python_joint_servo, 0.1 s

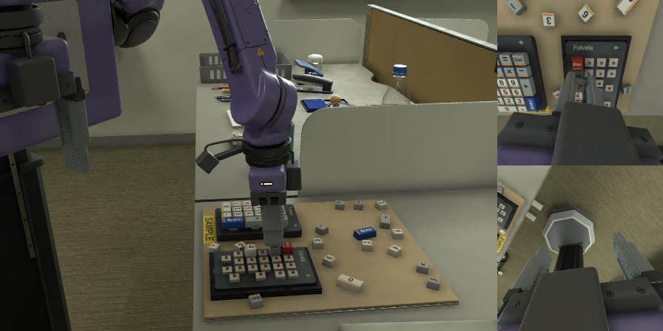R joints 151 47 47 124 -26 -92 85, 386 -175 270, 0 0 -100, 0 -100 0, 94. L joints 142 -12 11 114 4 -27 55, 454 152 66, 7 5 -100, 49 -87 -1, 17. Torso joints 690. Base. Camera 794 -404 466, -52 75 -40, 82 57 -1
right.servo_j([2.644, 0.813, 0.828, 2.166, -0.450, -1.614, 1.489])
right.gripper.move(0.094)
left.servo_j([2.477, -0.209, 0.194, 1.987, 0.065, -0.474, 0.967])
left.gripper.move(0.017)
torso.move(0.690)
base.move(0.000, 0.000, 0.000)

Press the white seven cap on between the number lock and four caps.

right.servo_j([2.643, 0.813, 0.828, 2.166, -0.451, -1.613, 1.489])
left.servo_j([2.496, -0.262, 0.193, 2.009, 0.156, -0.474, 1.099])
left.gripper.move(0.014)
